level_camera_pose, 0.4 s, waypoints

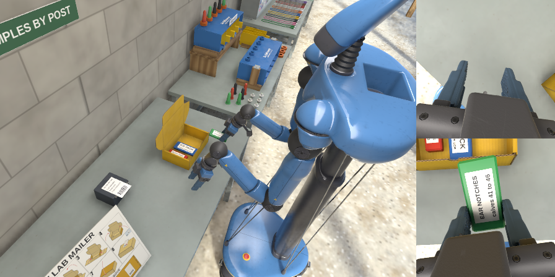R 183 1055 1099, -41 90 13, 30 0 95, 49. L 31 1044 770, -41 91 -9, -26 -2 96, 52. Base. Camera 1207, 7 70 71, 100 -9 0
R546764525459590513530500595049 L508761442459591491474498596052 B500500500

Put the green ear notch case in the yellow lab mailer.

R545764525459590513530500595046 L507761443459591491474498596052 B483517464
